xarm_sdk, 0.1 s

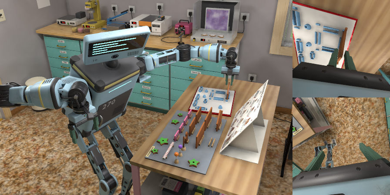R 328 -375 261, 0 0 -100, 0 -100 0, 110. L 470 696 120, 0 1 -100, 93 37 0, 20. Base. Camera 1237 -962 1012, -59 64 -49, 75 66 -4
right.set_servo_cartesian([328.4, -374.8, 260.8, 180.0, -0.1, 0.0])
right.set_gripper_position(850)
left.set_servo_cartesian([469.9, 696.5, 120.4, 179.8, -0.4, 111.4])
left.set_gripper_position(158)
base.move(0.0, 0.0, 0.0)

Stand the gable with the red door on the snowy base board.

right.set_servo_cartesian([328.4, -375.0, 260.8, 180.0, -0.1, 0.0])
left.set_servo_cartesian([473.6, 687.6, 145.5, 179.8, -0.5, 111.4])
left.set_gripper_position(251)
base.move(-0.1, 0.0, 0.0)
